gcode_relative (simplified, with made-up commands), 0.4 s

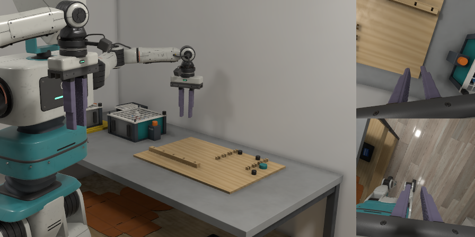R 329 -174 1190, 0 0 -100, 0 -100 0, 26. L 182 703 984, 0 0 -100, -99 -15 0, 27. Base. Camera 1068 -1042 1521, -45 85 -27, 88 47 2

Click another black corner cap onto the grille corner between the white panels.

T2 G91 G1 X100.9 Y-52.0 Z-10.8 A-0.3 B0.2 C-10.2 S28.0
